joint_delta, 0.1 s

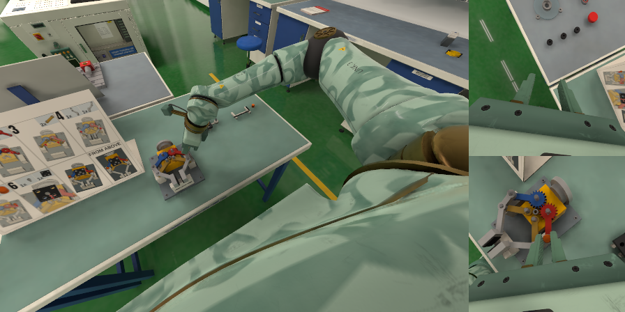R joints 95 34 -110 103 -115 50 -1, 492 -62 84, 21 41 -89, 88 -47 -1, 15. L joints 106 119 -89 126 -144 103 26, 278 596 231, 29 36 -89, 79 -61 1, 44. Torso joints 356. Base. Camera 119 -37 530, 47 -29 -83, -52 -85 0

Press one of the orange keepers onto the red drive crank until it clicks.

R495497498493500498499485 L500498500499500500500500 B500500500
